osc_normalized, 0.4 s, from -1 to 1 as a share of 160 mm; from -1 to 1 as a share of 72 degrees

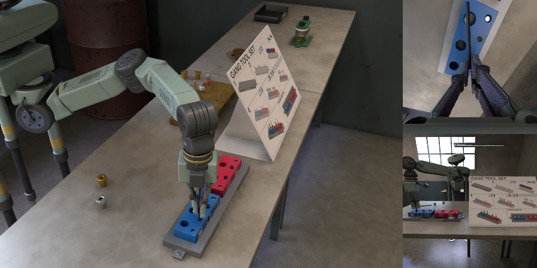R 828 -143 92, 1 -1 -100, 94 35 0, 3. Base. Camera 1118 -765 767, -34 75 -56, 91 41 -1

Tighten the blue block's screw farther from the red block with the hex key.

[0.012, 0.000, 0.002, 0.000, -0.003, -0.512, 1.00, 0.000, 0.000, 0.000]
